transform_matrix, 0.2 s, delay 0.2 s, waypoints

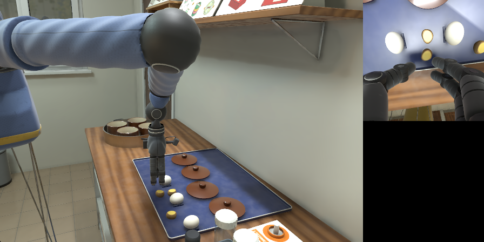R 480 -432 85, 0 1 -100, -55 -83 -1, 30, tips 0 -27 176, 15 26 178, -15 26 178. Base. Camera -82 -1188 599, 64 71 -29, 74 -67 2
matrix: 0.834 -0.551 0.003 0.480 -0.551 -0.834 0.006 -0.432 -0.001 -0.007 -1.000 0.085; gripper: 0.030; thumb: 0.000 -0.027 0.176; index: 0.015 0.026 0.178; middle: -0.015 0.026 0.178
base: 0.000 0.000 0.000

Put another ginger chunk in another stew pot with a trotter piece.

matrix: 0.834 -0.551 0.001 0.481 -0.551 -0.834 0.002 -0.434 0.000 -0.002 -1.000 0.081; gripper: 0.035; thumb: 0.000 -0.031 0.176; index: 0.015 0.030 0.178; middle: -0.015 0.030 0.178
